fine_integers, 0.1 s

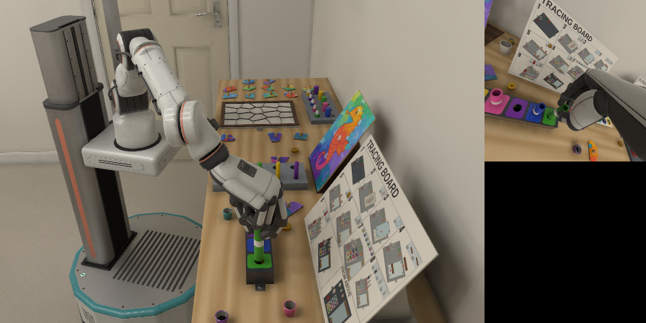R 644 -498 138, 3 -1 -100, 100 3 3, 11, tips 21 49 176, 33 80 178, 8 82 177, -14 60 80, -31 60 73. Base. Camera 833 -1225 766, -25 82 -52, 96 28 -2
64429,-49807,13785,21651,22350,243,1085,2119,4918,17553,3337,8029,17794,826,8237,17744,-1401,6029,7991,-3122,5962,7261,0,0,0

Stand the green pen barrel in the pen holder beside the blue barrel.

64519,-49711,13355,21645,22330,250,0,2401,7323,16674,3082,6763,17315,778,7088,17208,-1419,6064,7980,-3070,5960,7249,3,-2,1
